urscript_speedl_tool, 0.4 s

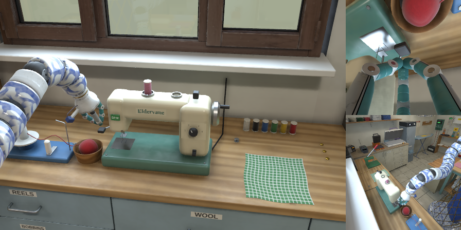R -288 639 1124, 24 91 35, -47 -21 86, 1, tips 0 -9 147, 6 3 148, -8 4 148. Camera 796, 0 48 88, 100 1 0

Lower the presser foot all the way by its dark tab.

speedl(in_tool([0.003, -0.003, 0.025, 0.00, 0.00, 0.00]), a=5)
rq_move(255)
set_thumb([0.000, 0.007, -0.005])
set_index([-0.010, -0.007, -0.006])
set_middle([0.010, -0.006, -0.007])
